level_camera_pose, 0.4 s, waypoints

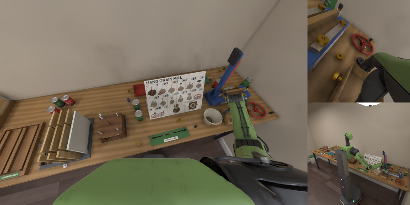R 566 680 333, 0 100 -6, 100 0 9, 93, tips 15 -10 124, 24 99 126, 6 97 125, -10 43 56. Base. Head 0 58. Camera 734, 0 85 53, 100 0 0
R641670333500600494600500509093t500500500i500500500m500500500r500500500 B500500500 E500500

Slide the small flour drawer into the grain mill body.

R640651334500600494599500511078t500523504i499489502m500486499
